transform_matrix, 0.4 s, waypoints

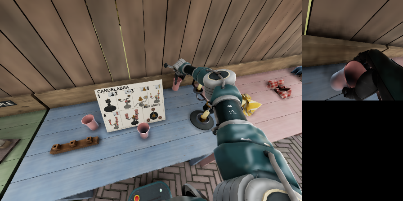R 757 -408 139, 0 -1 -100, 76 -65 1, 56, tips 15 13 124, 21 84 125, 4 84 126, -13 79 122, -27 81 109. Base. Camera 133 -25 661, 65 -17 -74, -25 -97 0
matrix: 0.646 0.763 0.004 0.757 0.763 -0.646 -0.007 -0.408 -0.003 0.007 -1.000 0.139; gripper: 0.056; thumb: 0.015 0.013 0.124; index: 0.021 0.084 0.125; middle: 0.004 0.084 0.126; ring: -0.013 0.079 0.122; little: -0.027 0.081 0.109
base: 0.000 0.000 0.000

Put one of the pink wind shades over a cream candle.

matrix: 0.698 0.716 0.000 0.710 0.716 -0.698 -0.006 -0.426 -0.004 0.004 -1.000 0.254; gripper: 0.040; thumb: 0.016 0.034 0.120; index: 0.020 0.070 0.124; middle: 0.004 0.073 0.124; ring: -0.013 0.077 0.122; little: -0.027 0.079 0.109
